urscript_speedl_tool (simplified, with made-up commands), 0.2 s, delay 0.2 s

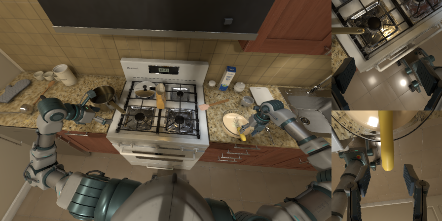R 482 696 325, -3 99 -11, 97 0 -26, 56. L -302 536 343, 37 82 43, 76 -1 -65, 96. Base. Camera 888, 0 82 57, 100 0 0

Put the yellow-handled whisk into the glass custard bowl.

right: speedl(in_tool([-0.116, -0.034, -0.125, -0.02, 0.62, -0.01]), a=5)
right: rq_move(107)
left: speedl(in_tool([0.000, 0.000, 0.000, 0.00, 0.00, 0.00]), a=5)
left: rq_move(0)
set_base([0.000, 0.000, 0.00])
